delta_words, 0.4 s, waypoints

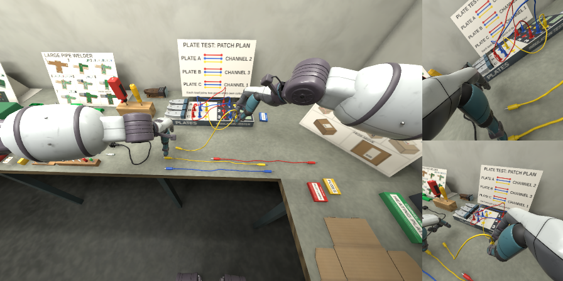R 104 372 420, -45 89 -10, -10 6 99, 0, tips 21 46 153, 25 71 155, 9 55 79. L -202 520 426, -4 100 7, -4 7 -100, 81, tips 22 12 152, 21 -125 154, 9 -55 92. Base. Camera 1352, 0 78 63, 100 0 0

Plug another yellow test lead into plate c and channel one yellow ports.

R left 22 up 23 away 6 tipaway 0t502515495i502484494m500500500 L left 5 up 3 away 3 tipnear 1 cw 2 close 22t500486501i500517500m500500500
